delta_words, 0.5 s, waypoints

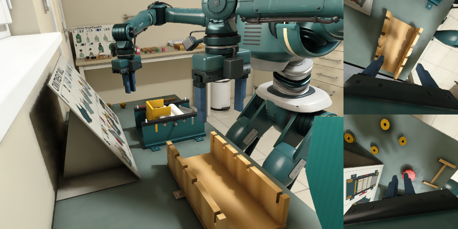R -176 280 947, 1 100 0, 59 0 81, 17. L 92 205 500, 0 100 -1, 88 0 48, 87. Base. Camera 384, -2 38 92, 100 6 0

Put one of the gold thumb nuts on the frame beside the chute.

R left 107 down 46 near 6 cw 25 L right 0 B500500500
